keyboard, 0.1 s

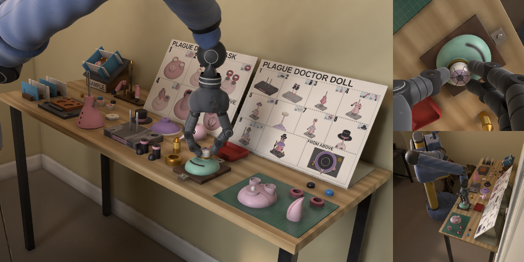R 50 487 1140, 0 100 -1, -99 0 -12, 23, tips 0 -23 177, 15 22 178, -15 22 178. Base. Camera 559, 2 36 93, 100 -5 0

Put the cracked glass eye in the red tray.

> d4 r8 w7 e3 x15 index 0 -2 0
